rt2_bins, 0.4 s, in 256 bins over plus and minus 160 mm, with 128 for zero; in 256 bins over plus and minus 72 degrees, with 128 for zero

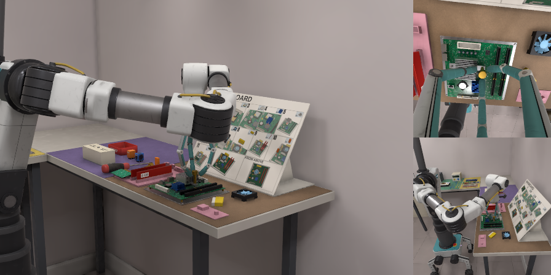R 523 -204 61, 0 0 -100, -48 -88 0, 25, tips 0 -19 199, 17 9 199, -16 9 199. Base. Camera -540 -1380 510, 67 71 -21, 73 -69 0

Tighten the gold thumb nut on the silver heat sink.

0 128 128 128 128 128 213 219 128 128 128 128 128 128 128 128 128 128 128 128
